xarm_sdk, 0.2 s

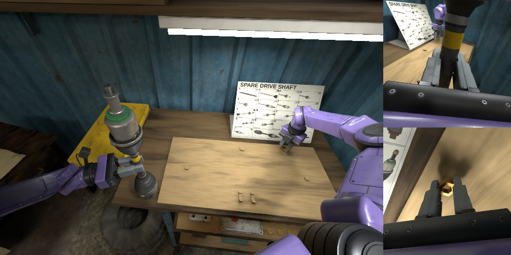R 428 -664 44, 0 0 -100, -97 -25 0, 23. L 476 0 241, -15 -99 0, -99 15 -1, 25. Base. Head -23 45. Camera 128 -33 715, 65 -28 -71, -40 -92 0
right.set_servo_cartesian([428.5, -664.1, 43.8, -179.9, -0.2, -75.7])
right.set_gripper_position(209)
left.set_servo_cartesian([476.5, 0.5, 240.6, -81.0, -89.3, 162.1])
left.set_gripper_position(222)
base.move(0.0, 0.0, 0.0)
head.move(-23.4, 45.0)

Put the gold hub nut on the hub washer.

right.set_servo_cartesian([434.3, -637.9, 85.7, -179.4, -2.7, -69.1])
right.set_gripper_position(0)
left.set_servo_cartesian([474.3, 0.5, 245.4, -63.8, -88.7, 145.0])
left.set_gripper_position(131)
head.move(-23.3, 45.0)
